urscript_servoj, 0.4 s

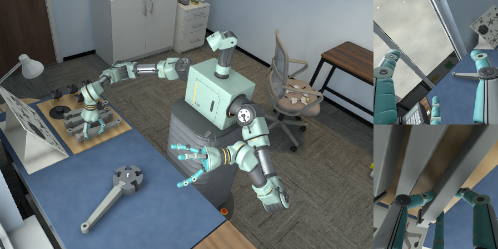R joints 59 56 -58 95 108 -113 -23, 513 -380 46, 9 0 -100, -4 100 -1, 51, tips 0 -13 144, 32 29 147, -32 31 147. L joints 24 54 7 144 -144 71 -85, 477 248 367, 88 -47 -8, -47 -88 -4, 142, tips 0 82 147, 71 -41 147, -71 -41 147. Torso joints 339. Base. Camera 992 732 1172, -55 -51 -66, -75 65 12
servoj([1.0282, 0.9789, -1.0117, 1.6559, 1.8784, -1.9696, -0.3944]) # right
rq_move(164) # right
set_thumb([0.000, -0.013, 0.144]) # right
set_index([0.032, 0.029, 0.147]) # right
set_middle([-0.032, 0.031, 0.147]) # right
servoj([0.4241, 0.9348, 0.1267, 2.5173, -2.5057, 1.2305, -1.4789]) # left
rq_move(0) # left
set_thumb([0.000, 0.082, 0.147]) # left
set_index([0.071, -0.041, 0.147]) # left
set_middle([-0.071, -0.041, 0.147]) # left
set_torso([0.339])
set_base([0.000, 0.000, 0.0000])

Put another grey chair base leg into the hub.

servoj([1.0849, 0.9903, -1.0264, 1.6768, 1.9434, -2.0215, -0.3482]) # right
rq_move(190) # right
set_thumb([0.000, 0.008, 0.131]) # right
set_index([0.031, 0.018, 0.147]) # right
set_middle([-0.032, 0.019, 0.147]) # right
servoj([0.4230, 0.9352, 0.1284, 2.5179, -2.5047, 1.2303, -1.4789]) # left
set_base([0.000, 0.000, -0.0001])
